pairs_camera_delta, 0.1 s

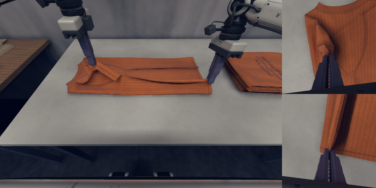R 307 -64 493, -1 79 61, 0 -61 79, 3. L -204 -138 466, 0 64 77, 0 -77 64, 4. Base. Head 0 52. Camera 409, 0 -62 -78

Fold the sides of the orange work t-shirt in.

R: position x=+0 y=-4 z=+11 rotation rx=-0.9 ry=+0.2 rz=-0.2 grip=-3 | L: position x=+0 y=-8 z=+28 rotation rx=+0.5 ry=-0.1 rz=+0.0 grip=+2 | base forward=+0 left=+0 turn_left=+0.0 | head pan=-0.1 tilt=+0.0
